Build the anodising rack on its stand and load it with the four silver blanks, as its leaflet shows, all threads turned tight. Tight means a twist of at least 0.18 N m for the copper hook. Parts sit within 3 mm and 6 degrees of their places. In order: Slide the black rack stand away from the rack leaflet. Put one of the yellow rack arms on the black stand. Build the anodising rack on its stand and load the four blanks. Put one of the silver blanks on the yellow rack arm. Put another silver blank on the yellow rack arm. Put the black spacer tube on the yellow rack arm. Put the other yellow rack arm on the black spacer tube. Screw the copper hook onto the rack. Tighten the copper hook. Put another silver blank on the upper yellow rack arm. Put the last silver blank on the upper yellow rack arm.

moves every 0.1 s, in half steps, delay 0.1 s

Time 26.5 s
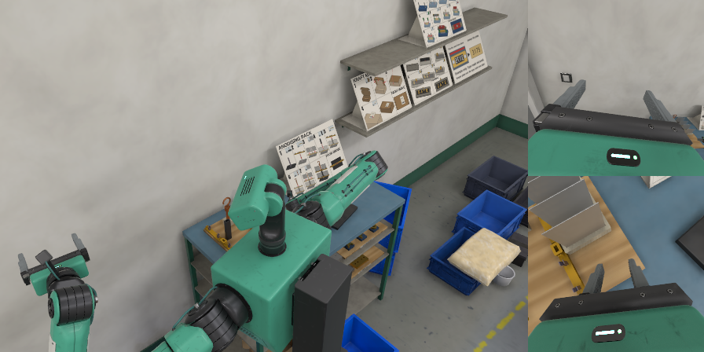C535 R525855652487583554594493533046e603750616 L371687449444508583583501556110e386771379

R409500482488466501500
R406498487488466501500
R409498493488470501500
R427498498492478500500
R453498502496486499500
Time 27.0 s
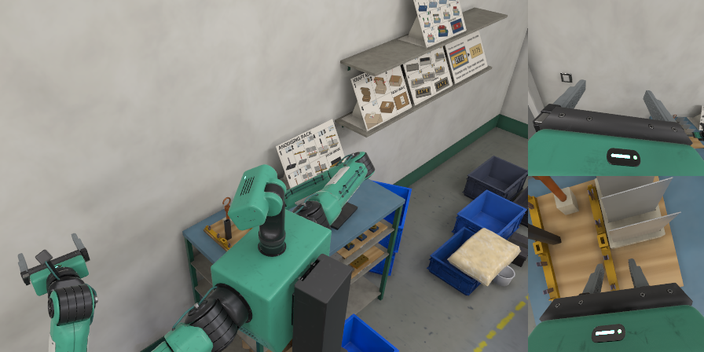C535 R498855648473589536579499561046e593755623 L371687449444508583583501556110e386771379

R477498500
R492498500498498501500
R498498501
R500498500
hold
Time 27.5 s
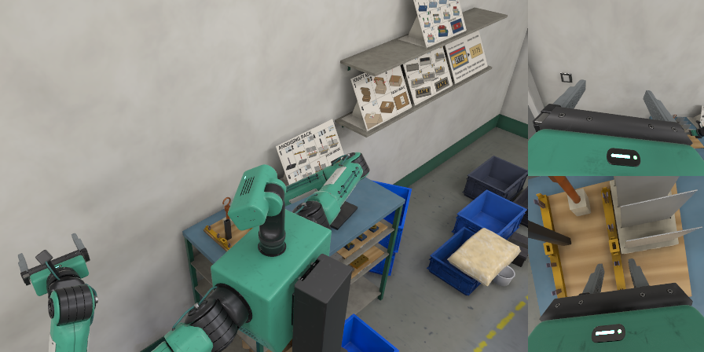C535 R493855648472590533576500565046e589758626 L371687449444508583583501556110e386771379

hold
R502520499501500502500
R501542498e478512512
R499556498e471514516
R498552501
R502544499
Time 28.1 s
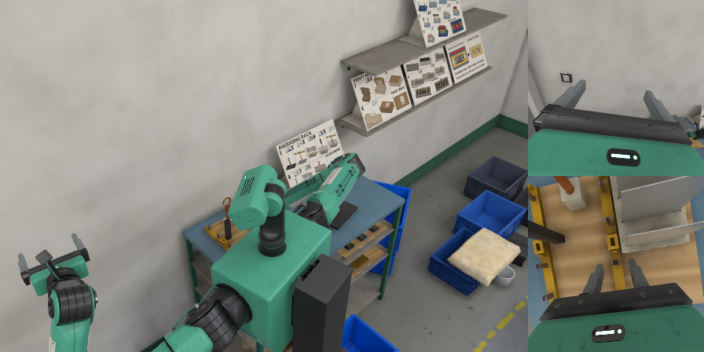C535 R493862648471590533576501565046e585760627 L371687449444508583583501556110e386771378

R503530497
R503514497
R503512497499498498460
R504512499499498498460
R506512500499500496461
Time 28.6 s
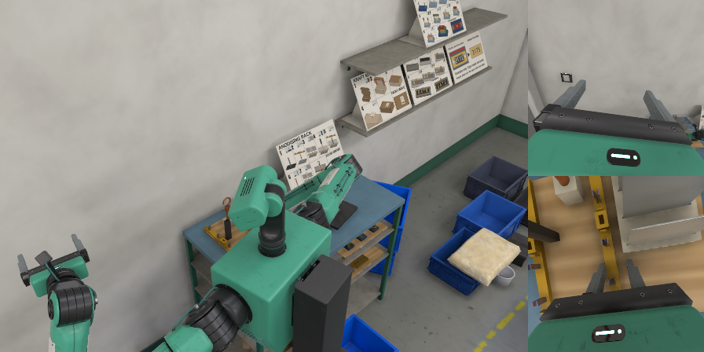C535 R492868648469589533575502566028e582762629 L371687449444507583583501556110e386771379

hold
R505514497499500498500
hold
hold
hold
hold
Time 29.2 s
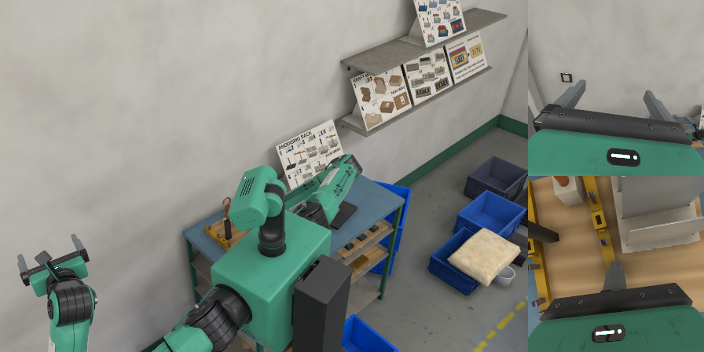C535 R492868648470589534576501565000e582762629 L371687449444507583583501556110e386771379

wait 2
R506494498498500499530
R502478499
R484464510500494500500
R470464518502490499500
R462472522502490499500
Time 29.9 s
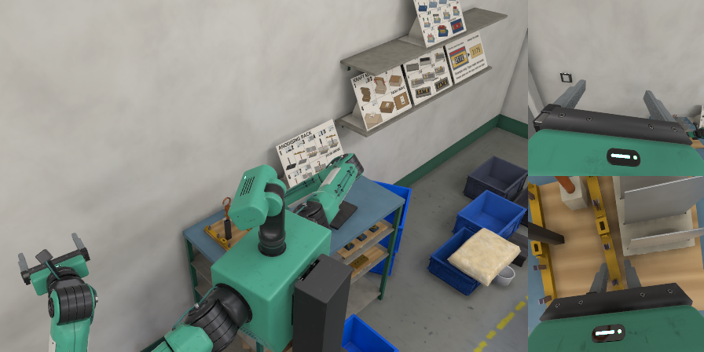C535 R491863650470590532574501567030e584761628 L371687449444508583583501556110e386771378

R466480521500490500500
R475488515
R486492508500496500500
R495494503
hold
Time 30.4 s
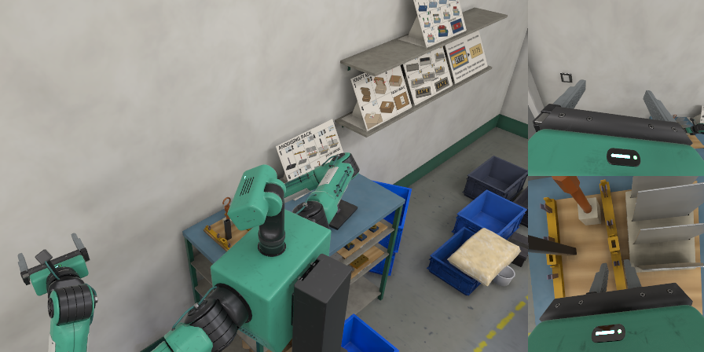C535 R483860654468590530569500572030e580761630 L371687449444508583583501556110e386771378

R500498500
hold
hold
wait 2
R501516498
R503532497
